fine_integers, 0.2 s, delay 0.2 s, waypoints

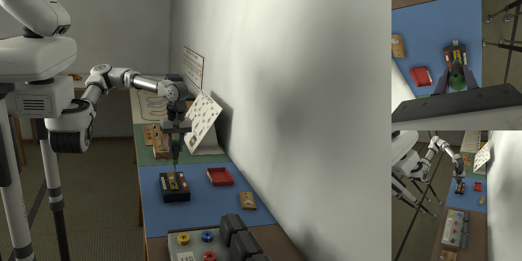R 589 110 225, 1 -1 -100, -99 -16 -1, 31. Base. Camera 491 -907 709, 16 92 -37, 99 -14 7
58896,10977,22543,23950,-20307,278,3113,0,0,0

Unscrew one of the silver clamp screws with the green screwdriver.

58777,10793,22343,30318,-7736,176,2174,-37,0,0
